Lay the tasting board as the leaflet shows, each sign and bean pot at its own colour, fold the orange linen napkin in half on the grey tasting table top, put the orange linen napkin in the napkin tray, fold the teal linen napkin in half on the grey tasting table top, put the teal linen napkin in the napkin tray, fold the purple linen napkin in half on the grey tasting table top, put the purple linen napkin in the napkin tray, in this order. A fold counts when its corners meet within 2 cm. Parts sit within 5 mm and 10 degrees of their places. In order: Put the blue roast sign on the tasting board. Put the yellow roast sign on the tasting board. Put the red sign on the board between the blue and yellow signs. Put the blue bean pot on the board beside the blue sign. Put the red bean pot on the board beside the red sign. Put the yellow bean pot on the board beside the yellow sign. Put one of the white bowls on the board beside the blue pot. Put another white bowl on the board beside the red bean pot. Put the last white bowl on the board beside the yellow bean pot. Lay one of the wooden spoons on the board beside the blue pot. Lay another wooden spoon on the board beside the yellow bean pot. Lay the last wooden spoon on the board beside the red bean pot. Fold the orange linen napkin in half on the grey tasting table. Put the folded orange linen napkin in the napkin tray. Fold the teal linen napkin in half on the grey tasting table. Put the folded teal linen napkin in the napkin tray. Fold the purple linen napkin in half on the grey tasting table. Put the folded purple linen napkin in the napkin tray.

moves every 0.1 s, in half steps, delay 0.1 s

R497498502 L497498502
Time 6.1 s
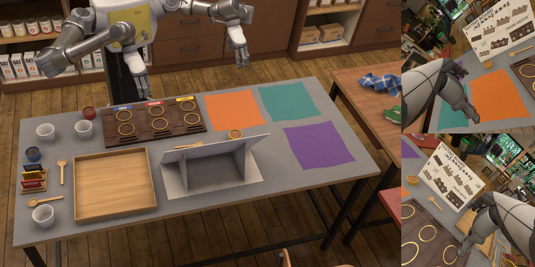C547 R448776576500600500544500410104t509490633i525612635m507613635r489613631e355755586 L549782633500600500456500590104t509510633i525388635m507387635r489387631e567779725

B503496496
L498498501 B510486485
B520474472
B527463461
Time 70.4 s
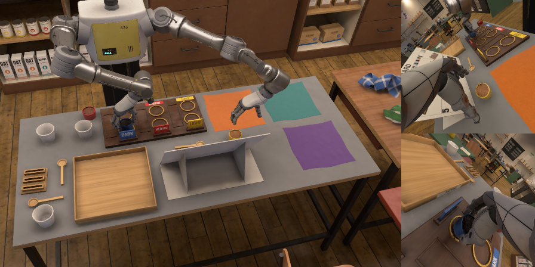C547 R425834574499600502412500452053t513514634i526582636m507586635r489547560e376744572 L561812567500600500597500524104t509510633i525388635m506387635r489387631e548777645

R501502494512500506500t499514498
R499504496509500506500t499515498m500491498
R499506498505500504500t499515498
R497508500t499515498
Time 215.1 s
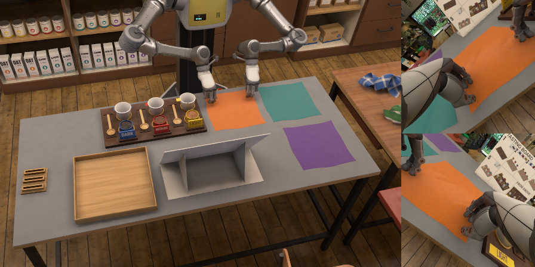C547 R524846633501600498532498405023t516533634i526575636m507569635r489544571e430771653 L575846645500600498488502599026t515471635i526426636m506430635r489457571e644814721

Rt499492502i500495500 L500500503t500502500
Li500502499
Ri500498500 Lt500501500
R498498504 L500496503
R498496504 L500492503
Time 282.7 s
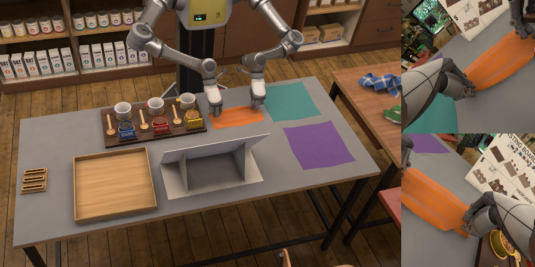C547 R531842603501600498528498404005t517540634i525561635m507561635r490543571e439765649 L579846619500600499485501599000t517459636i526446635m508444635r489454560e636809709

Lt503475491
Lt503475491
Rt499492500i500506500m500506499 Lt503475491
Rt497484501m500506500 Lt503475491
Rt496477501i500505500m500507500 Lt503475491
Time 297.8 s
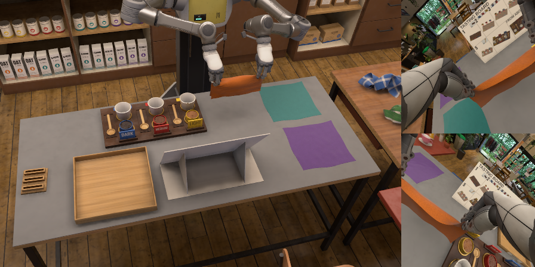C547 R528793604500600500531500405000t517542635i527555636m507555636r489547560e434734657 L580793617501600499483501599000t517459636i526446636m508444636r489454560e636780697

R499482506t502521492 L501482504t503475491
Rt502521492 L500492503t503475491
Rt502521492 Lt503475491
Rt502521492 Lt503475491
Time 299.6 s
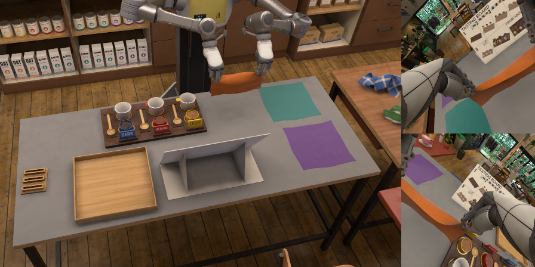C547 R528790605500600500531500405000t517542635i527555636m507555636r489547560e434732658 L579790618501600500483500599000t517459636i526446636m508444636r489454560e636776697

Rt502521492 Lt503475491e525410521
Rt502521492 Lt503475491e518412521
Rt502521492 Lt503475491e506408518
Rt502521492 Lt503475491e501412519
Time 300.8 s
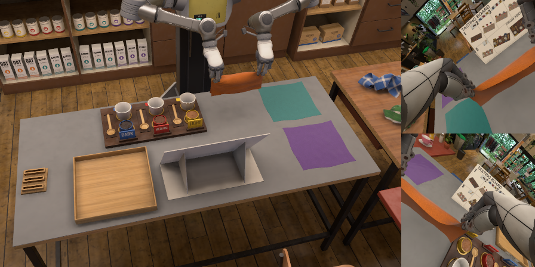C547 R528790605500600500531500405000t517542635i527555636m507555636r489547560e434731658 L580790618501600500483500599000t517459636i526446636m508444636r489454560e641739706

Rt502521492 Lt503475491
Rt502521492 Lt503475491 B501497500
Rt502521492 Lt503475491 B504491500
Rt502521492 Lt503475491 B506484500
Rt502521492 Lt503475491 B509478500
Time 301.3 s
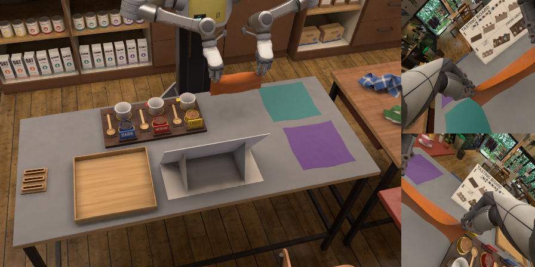C547 R527789605499600500531500405000t517542635i527555636m507555636r489547560e433731657 L579790617500600499483501599000t517459636i526446636m508444636r489454560e639739705

Rt502521492 Lt503475491 B511472500
Rt502521492 Lt503475491 B513467500
Rt502521492 Lt503475491 B515461501
Rt502521492 Lt503475491 B518456501
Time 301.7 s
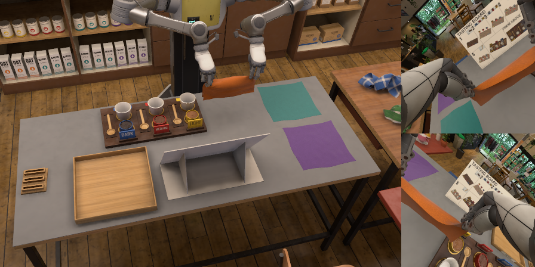C547 R517790597500600500531500405000t517542635i527555636m507555636r489547560e423732650 L569790610501600500483500599000t517459636i526446636m508444636r489454560e630739698

Rt502521492 Lt503475491 B520451500
Rt502521492 Lt503475491 B521447500
Rt502521492 Lt503475491 B523443500
Rt502521492 Lt503475491 B524440501
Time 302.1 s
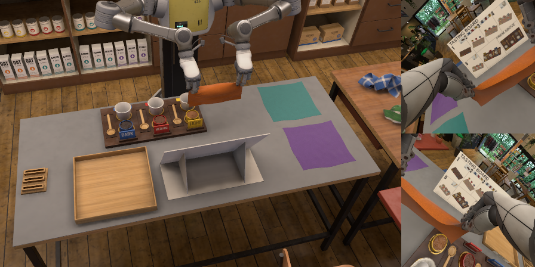C547 R500790584499600500531500405000t517542635i527555636m507555636r489547560e406731636 L551790597501600500483500599000t517459636i526446636m508444636r489454560e612739685

Rt502521492 Lt503475491 B525437501
Rt502521492 Lt503475491 B526434500
Rt502521492 Lt503475491 B527432500
Rt502521492 Lt503475491 B528431500
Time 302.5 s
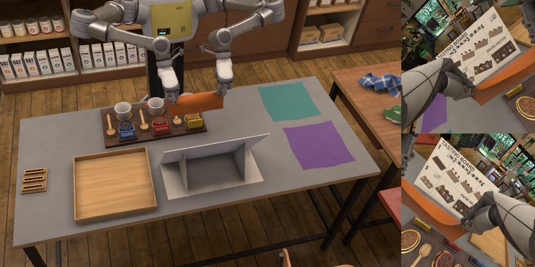C547 R480790569500600500531500405000t517542635i527555636m507555636r489547560e383731619 L532790582501600500483500599000t517459636i526446636m508444636r489454560e589739668

Rt502521492 Lt503475491 B528431501
Rt502521492 Lt503475491 B528431501
Rt502521492 Lt503475491 B528431501
Rt502521492 Lt503475491 B527431500
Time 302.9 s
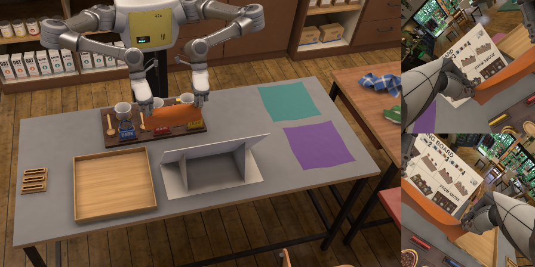C547 R452790548500600500532500405000t517542635i527555636m507555636r489547560e358731600 L503790561501600500483500599000t517459636i526446636m508444636r489454560e564739649

Rt502521492 Lt503475491 B526433500
Rt502521492 Lt503475491 B526435500
Rt502521492 Lt503475491 B525438500
Rt502521492 Lt503475491 B524441501
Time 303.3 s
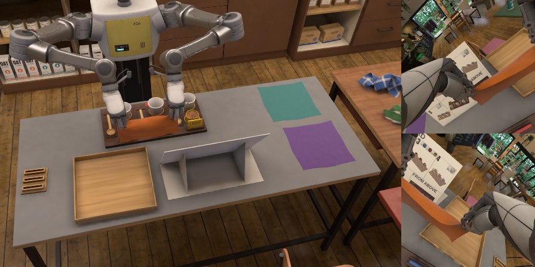C547 R427790529500600500532500405000t517542635i527555636m507555636r489547560e333731582 L479790543501600500483500598000t517459636i526446636m508444636r489454560e540739631

Rt502521492 Lt503475491 B522445501
Rt502521492 Lt503475491 B520449500
Rt502521492 Lt503475491 B519454500
Rt502521492 Lt503475491 B517459500
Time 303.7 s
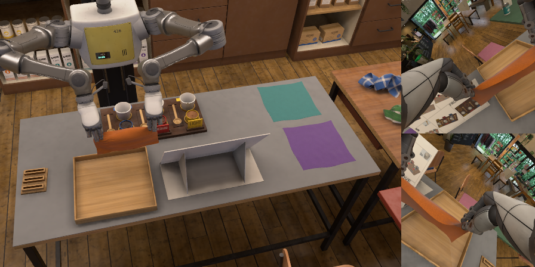C547 R409790516500600500532500405000t517542635i527555636m507555636r489547560e313731566 L461790529501600500483500598000t517459636i526446636m508444636r489454560e519739616

Rt502521492 Lt503475491 B514464500
Rt502521492 Lt503475491 B512470501
Rt502521492 Lt503475491 B510475501
Rt502521492 Lt503475491 B507481500
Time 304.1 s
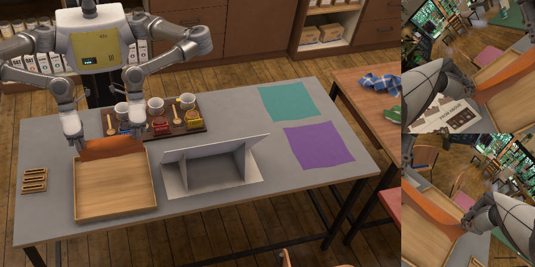C547 R394790504500600500532500405000t517542635i527555636m507555636r489547560e300731556 L445790517501600500482500598000t517459636i526446636m508444636r489454560e506739606

Rt502521492 Lt503475491 B505488500
Rt502521492 Lt503475491 B503494500
Rt502521492 L505498504t503475491
Rt502521492 Lt503475491
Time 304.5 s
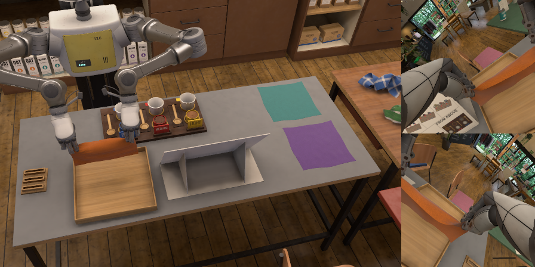C547 R389790500500600500532500405000t517542635i527555636m507555636r489547560e295731552 L440790513501600500482500598000t517459636i526446636m508444636r489454560e501739602

Rt502521492 Lt503475491
Rt502521492 Lt503475491
Rt502521492 Lt503475491
Rt502521492 Lt503475491
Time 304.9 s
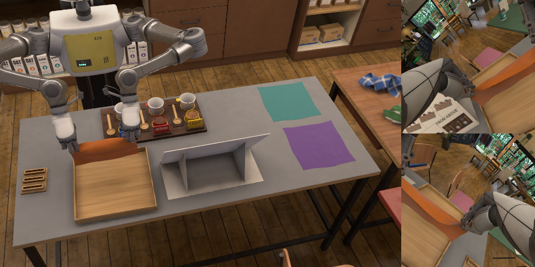C547 R389790500500600500532500405000t517542635i527555636m507555636r489547560e295731552 L441790513501600500482500598000t517459636i526446636m508444636r489454560e501739602

Rt502521492 Lt503475491
Rt502521492 Lt503475491
Rt502521492 Lt503475491
Rt502521492 Lt503475491
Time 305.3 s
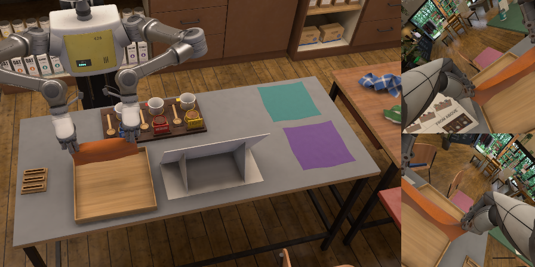C547 R389790500500600500532500405000t517542635i527555636m507555636r489547560e295731552 L441790513501600500482500598000t517459636i526446636m508444636r489454560e501739602

Rt502521492 Lt503475491
Rt502521492 Lt503475491
Rt502521492 Lt503475491
Rt502521492 Lt503475491
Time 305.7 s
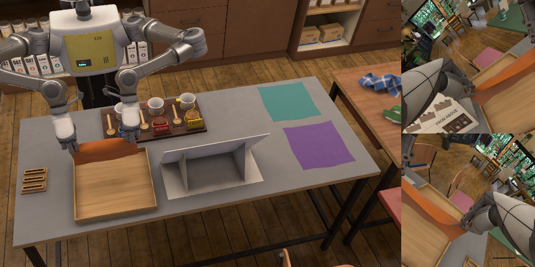C547 R389790500500600500532500405000t517542635i527555636m507555636r489547560e295731552 L441790513501600500482500598000t517459636i526446636m508444636r489454560e501739602

Rt502521492 Lt503475491
Rt502521492 Lt503475491
Rt502521492 Lt503475491
Rt502521492 Lt503475491
Rt502521492 Lt503475491
Rt502521492 Lt503475491
R500498500t502521492 L500498500t503475491
R501502494t502521492 L501502494t503475491
R503506488497500500500t502521492 L505506486497500500500t503475491
R507512475496500498500t502521492 L508512474494500499500t503475491
R510516463493502498500t502521492 L510516463494500499500t503475491
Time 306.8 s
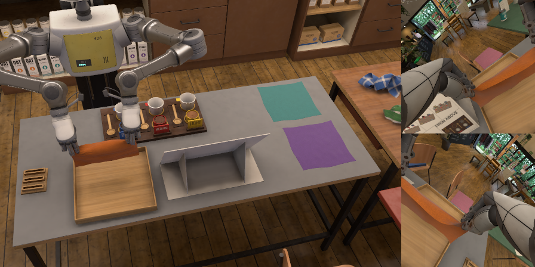C547 R390791498500600499532499405000t517542635i527555636m507555636r489547560e296732551 L441791511501600499483502598000t517459636i526446636m508444636r489454560e501739601

R513520453493502498500t502521492 L511520452494502499500t503475491
R513524448490502497500t502521492 L514522445492502499500t503475491
R514524445490502497500t502521492 L517524445489500498500t503475491
R514524445490500497500t502521492e530528483 L514524445490500500500t503475491e482528479
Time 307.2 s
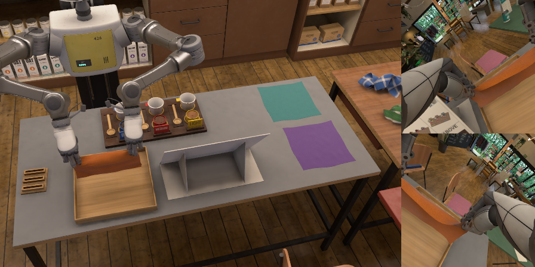C547 R392795488501600495531495405000t517542635i527555636m507555636r489547560e300737548 L444795501502600495483505598000t517459636i526446636m508444636r489454560e499744597

R514524445490500497500t502521492e531528485 L516524444490502500500t503475491e481528477
R514524445489502496500t502521492e532532483 L516524444489502498500t503475491e478532477
R514524445489502496500t502521492 L516524444490500500500t503475491
R514524445490502497500t502521492 L513524443490500500500t503475491
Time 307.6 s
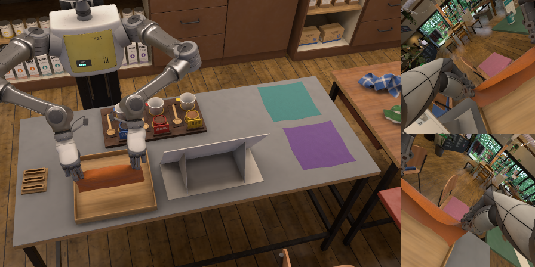C547 R396801474504599489530488405000t517542635i527555636m507555636r489547560e306743545 L448801487502599488484512598000t517459636i526446636m508444636r489454560e495750593

R514524445490502497500t502521492 L516524444489500498500t503475491
R512526446490502497500t502521492 L515524446489502498500t503475491
R511528454490500497500t502521492 L513526450492502499500t503475491
R508532464493500498500t502521492 L510530460492500499500t503475491
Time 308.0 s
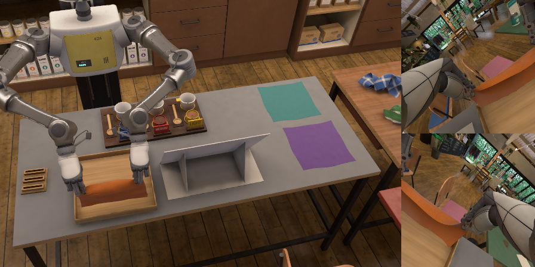C547 R399807462505598483528482406000t517542635i527555636m507555636r489547560e312750543 L451807475503598483485517597000t517459636i526446636m508444636r489454560e490756588

R505532479t502521492 L507530475t503475491e479528485
R503532490496500498500t502521492 L503532488t503475491e486526491
R502530499t502521492 L502530496t503475491e491526494
R498530504t502521492 L500530503t503475491e495524496
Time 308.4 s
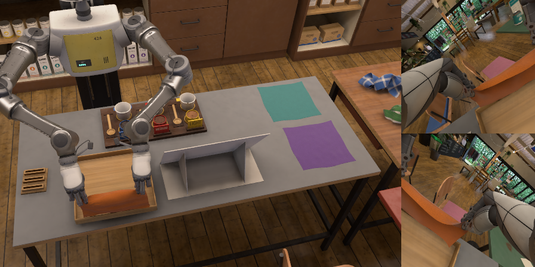C547 R401813458506598481528480406000t517542635i527555636m507555636r489547560e316756542 L453813469503598480485520597000t517459636i526446636m508444636r489454560e486762585

R498524511t502521492 L497526510t503475491
R498518517t502521492 L496522515498500501500t503475491
R497516522t502521492 L497516522t503475491
R496514525t502521492e497504500 L496512525t503475491
